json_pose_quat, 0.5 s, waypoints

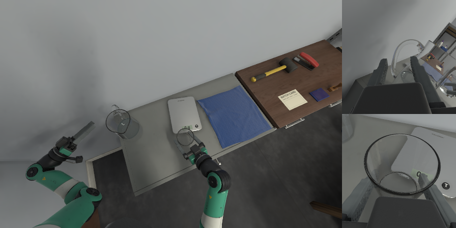R 373 -2 923, 51 64 -57, 78 -62 0, 74. L 265 411 1001, 94 -34 0, -26 -73 63, 40. Base. Head 20 69. Camera 252 19 1525, 34 13 -93, 34 -94 0
{"right": {"position": [0.373, -0.002, 0.923], "rotation": [0.203, -0.799, -0.384, -0.417], "gripper": 0.074}, "left": {"position": [0.265, 0.411, 1.001], "rotation": [0.347, 0.698, 0.117, 0.616], "gripper": 0.040}, "base": [0.000, 0.000, 0.000], "head": [0.352, 1.199]}

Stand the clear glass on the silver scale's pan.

{"right": {"position": [0.507, 0.040, 0.926], "rotation": [0.203, -0.798, -0.383, -0.419], "gripper": 0.064}}
